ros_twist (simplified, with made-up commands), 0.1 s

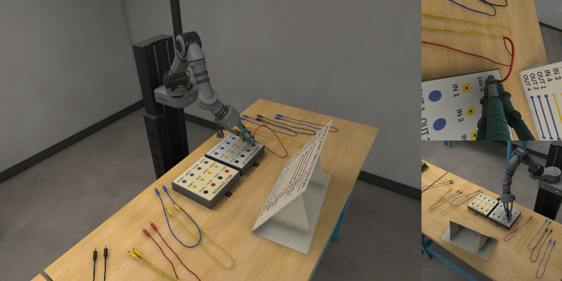R 596 -118 77, 49 42 -77, 59 49 64, 14. Base. Camera 1135 -1095 832, -52 65 -56, 80 59 -5

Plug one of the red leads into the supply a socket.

twist: {linear: {x: 0.000, y: 0.000, z: -0.016}, angular: {x: -0.11, y: 0.14, z: 0.02}}
gripper: {position: 0.000}
cmd_vel: {linear: {x: 0.000, y: 0.000}, angular: {z: 0.00}}
